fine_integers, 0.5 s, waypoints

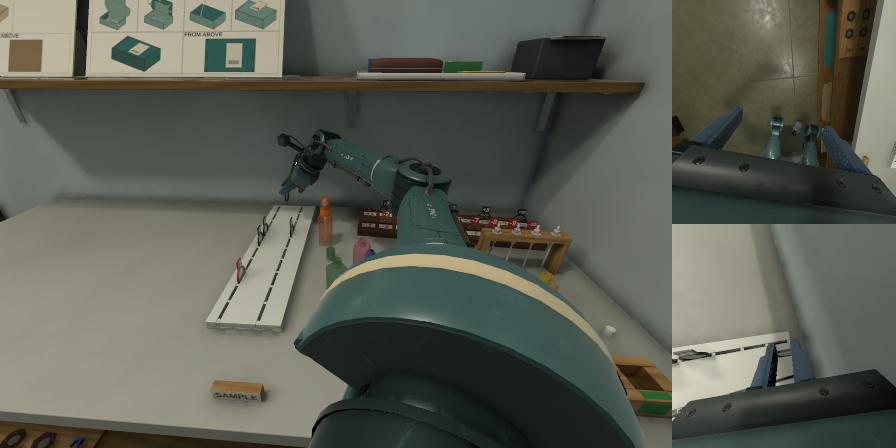R 504 -736 97, 71 -14 -69, 23 -88 42, 19. L 520 169 247, 0 0 -100, 0 -100 0, 110. Base. Head -67 29. Camera 65 -84 410, 34 -80 -49, -92 -39 0
50387,-73615,9714,25757,5520,10308,1931,52002,16911,24703,31410,16,4,11000,0,0,0,-11662,5095

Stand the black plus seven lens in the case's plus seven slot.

31445,-78521,12368,25786,-2261,9937,1590,51999,16917,24707,31410,17,10,11000,0,-7,3,-11655,5093
